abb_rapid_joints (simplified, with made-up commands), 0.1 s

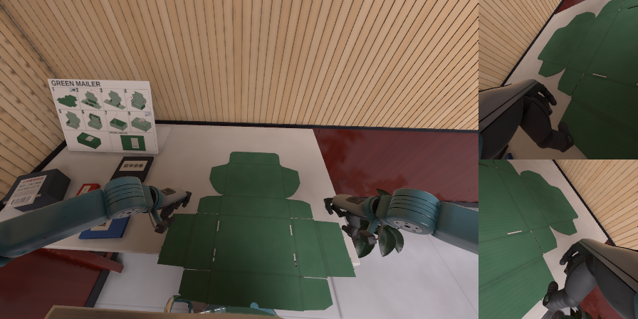R joints 44 75 -69 127 43 -52 40, 372 -287 825, -16 -6 -99, 91 37 -17, 26, tips 16 19 106, 16 75 108, 6 44 74. L joints 34 58 -56 129 35 -70 42, 373 208 825, -16 6 -99, -91 37 17, 26, tips 17 -19 106, 16 -75 107, 6 -43 74. Torso joints 306. Base. Head 3 49. Camera 147 4 1358, 66 3 -75, 5 -100 0
T_ROB_R: MoveAbsJ [43.9,74.8,-68.8,126.7,42.8,-51.6,40.2], v10, fine, tool0;
T_ROB_R: g_MoveTo 25.7;
T_ROB_R: Set_thumb [16.3,18.5,106.5];
T_ROB_R: Set_index [16.3,75.0,107.8];
T_ROB_R: Set_middle [6.1,43.5,74.2];
T_ROB_L: MoveAbsJ [33.6,57.6,-55.7,129.3,34.6,-70.1,42.2], v10, fine, tool0;
T_ROB_L: g_MoveTo 25.7;
T_ROB_L: Set_thumb [16.6,-18.7,106.0];
T_ROB_L: Set_index [16.2,-75.3,107.3];
T_ROB_L: Set_middle [6.2,-43.4,74.1];
Set_torso [305.8];
Set_base [0.0,0.0,0.0];
Set_head [2.8,48.8];

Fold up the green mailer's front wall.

T_ROB_R: MoveAbsJ [43.8,75.1,-68.8,127.3,42.4,-51.6,40.6], v30, fine, tool0;
T_ROB_R: g_MoveTo 26.0;
T_ROB_R: Set_thumb [16.2,18.3,106.5];
T_ROB_R: Set_index [16.4,74.9,107.8];
T_ROB_R: Set_middle [6.2,43.5,74.3];
T_ROB_L: MoveAbsJ [33.4,57.9,-55.6,129.7,34.4,-70.0,42.4], v20, fine, tool0;
T_ROB_L: g_MoveTo 26.0;
T_ROB_L: Set_thumb [16.5,-18.5,106.0];
T_ROB_L: Set_index [15.9,-75.1,107.2];
T_ROB_L: Set_middle [6.2,-43.5,74.2];
Set_base [-5.2,0.6,0.0];
Set_head [2.8,48.7];
